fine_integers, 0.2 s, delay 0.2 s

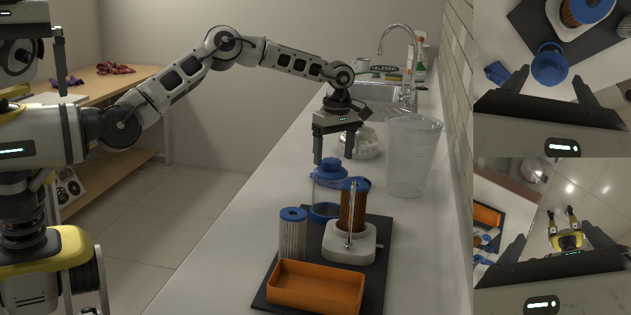R 337 53 477, 0 0 -100, 0 -100 0, 110. L 58 747 185, 0 0 -100, 12 -99 0, 85. Base. Camera 1099 90 647, -87 33 -36, 36 93 0
33690,5301,47724,-31409,7,-14,11000,5771,74748,18455,-31354,-1883,24,8543,0,0,0

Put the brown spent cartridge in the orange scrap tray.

33711,5316,47723,-31412,2,-6,11000,13917,73820,19478,-31374,-1885,44,8543,-1,0,-1
